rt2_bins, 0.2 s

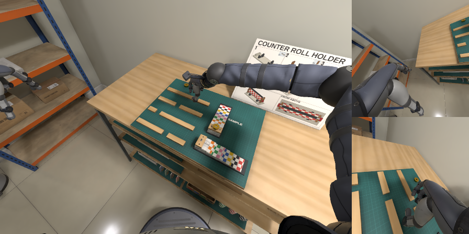R 641 -112 76, -4 17 -99, 99 13 -2, 22, tips 17 21 107, 17 73 107, 7 43 74, -10 40 66, -21 39 59. L 449 414 271, 0 0 -100, -100 0 0, 96, tips 15 12 123, 23 -106 124, 6 -106 125, -10 -40 67, -21 -39 60. Base. Head -3 51. Camera 126 -4 559, 63 -4 -78, -6 -100 0

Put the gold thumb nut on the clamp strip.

0 165 130 128 135 128 94 195 128 128 128 128 128 128 128 128 128 128 128 128 128 128 128 128 128 128 128 128 128 0 128 128 128 128 128 128 128 128 128 128 128 128 128 128 128 128 128 128 128 128
